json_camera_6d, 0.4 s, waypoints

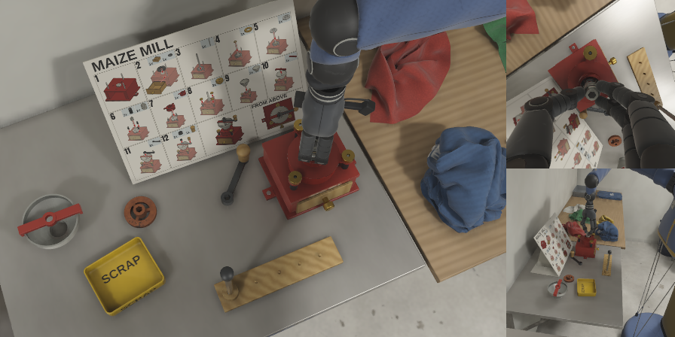R 119 -51 1151, 0 43 90, -19 89 -42, 17, tips 0 -21 177, 15 18 177, -15 19 178. Base. Camera 1213, -1 -40 -92
{"arm": {"position": [0.119, -0.051, 1.151], "rotation": [0.981, 0.177, -0.080, -0.194, 0.885, -0.423], "gripper": 0.017, "thumb": [0.000, -0.021, 0.177], "index": [0.015, 0.018, 0.177], "middle": [-0.015, 0.019, 0.178]}, "base": [0.000, 0.000, 0.000]}

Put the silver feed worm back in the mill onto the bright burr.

{"arm": {"position": [0.119, -0.049, 1.156], "rotation": [0.981, 0.179, -0.078, -0.195, 0.887, -0.419], "gripper": 0.002, "thumb": [0.000, -0.009, 0.172], "index": [0.015, 0.011, 0.175], "middle": [-0.015, 0.008, 0.174]}, "base": [0.000, 0.000, 0.000]}
